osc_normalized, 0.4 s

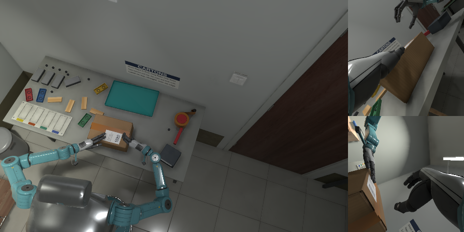R 539 -140 191, 63 63 -46, -10 65 76, 60, tips 15 10 124, 22 84 125, 4 84 125. L 488 85 48, 33 -32 -89, -64 62 -46, 29, tips 56 -104 74, 27 -143 97, 4 -153 103. Base. Camera 41 -394 1758, 41 0 -91, 17 -98 8

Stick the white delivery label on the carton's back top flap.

[0.000, 0.000, 0.000, 0.000, 0.000, 0.000, -0.25, 0.000, 0.000, 0.000, 0.000, 0.000, 0.000, 0.000, 0.000, 0.000, 0.009, 0.095, 0.258, 0.000, 0.000, 0.000, 0.42, 0.000, 0.000, 0.000, 0.000, 0.000, 0.000, 0.003, 0.016, 0.015, 0.000, 0.000, 0.000]
